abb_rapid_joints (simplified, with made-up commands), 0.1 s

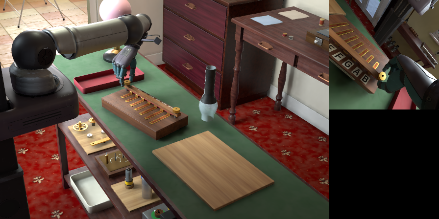R joints -13 95 70 38 -58 106 -149, 510 290 84, -1 0 -100, -94 -33 1, 19, tips 15 23 124, 15 70 126, 7 44 74, -10 40 66, -22 40 59. Torso joints 809. Base. Camera -311 -1161 940, 49 71 -51, 83 -56 2
MoveAbsJ [-13.3,95.3,70.0,38.4,-58.0,105.5,-148.9], v10, fine, tool0;
g_MoveTo 19.1;
Set_thumb [15.2,22.9,124.3];
Set_index [15.0,70.4,125.8];
Set_middle [6.6,43.6,74.0];
Set_ring [-9.8,39.8,65.8];
Set_little [-21.9,39.9,58.6];
Set_torso [808.8];
Set_base [0.0,0.0,0.0];

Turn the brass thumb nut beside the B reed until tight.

MoveAbsJ [-13.6,95.3,69.8,38.0,-58.3,105.6,-149.5], v20, fine, tool0;
g_MoveTo 18.9;
Set_thumb [15.1,23.0,124.3];
Set_index [14.8,70.5,125.8];
Set_middle [6.6,43.3,73.8];
Set_ring [-9.8,39.7,65.7];
Set_little [-21.0,38.9,59.5];
Set_base [0.0,0.1,0.0];
